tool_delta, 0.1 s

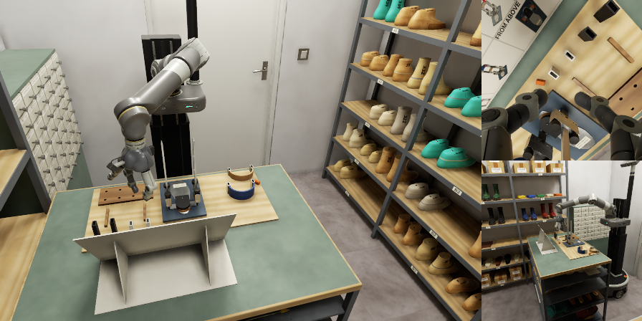R -317 670 817, -4 100 -5, -79 0 61, 36, tips 0 -31 176, 30 125 157, 0 28 178, -30 122 160. Base. Camera 858, 2 55 84, 100 -4 0

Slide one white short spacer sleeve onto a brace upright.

R500491526498494534501t500500500i500500500m500501500r500504496 B500500500
